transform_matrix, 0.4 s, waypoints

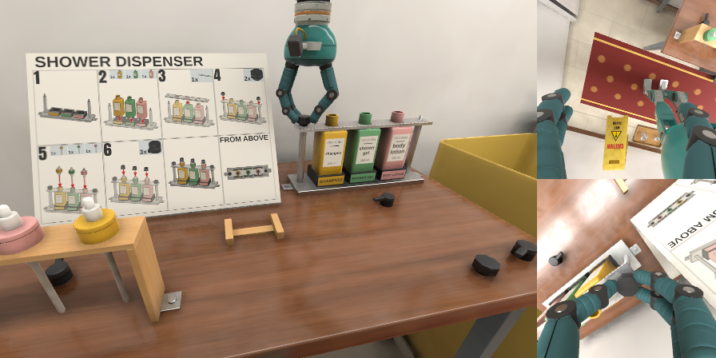R 585 -323 159, 1 0 -100, 77 64 1, 18, tips 0 -18 145, 12 17 146, -12 17 146. L 343 380 352, 0 0 -100, 0 -100 0, 126, tips 0 75 145, 12 -74 147, -12 -74 147. Base. Head -27 27. Camera 190 -42 265, 79 -40 -45, -45 -89 0
right matrix: -0.637 0.770 0.009 0.585 0.771 0.637 0.003 -0.323 -0.004 0.009 -1.000 0.159; gripper: 0.018; thumb: 0.000 -0.018 0.145; index: 0.012 0.017 0.146; middle: -0.012 0.017 0.146
left matrix: 1.000 0.000 0.000 0.343 0.000 -1.000 -0.001 0.380 0.000 0.001 -1.000 0.352; gripper: 0.126; thumb: 0.000 0.075 0.145; index: 0.012 -0.074 0.147; middle: -0.012 -0.074 0.147
base: 0.000 0.000 0.000
head: -0.471 0.472

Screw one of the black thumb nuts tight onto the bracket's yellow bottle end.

right matrix: -0.694 0.720 0.010 0.586 0.720 0.694 0.004 -0.322 -0.004 0.010 -1.000 0.159; gripper: 0.023; thumb: 0.000 -0.020 0.145; index: 0.012 0.020 0.147; middle: -0.012 0.021 0.146
left matrix: 1.000 0.000 0.000 0.343 0.000 -1.000 0.000 0.380 0.000 0.000 -1.000 0.351
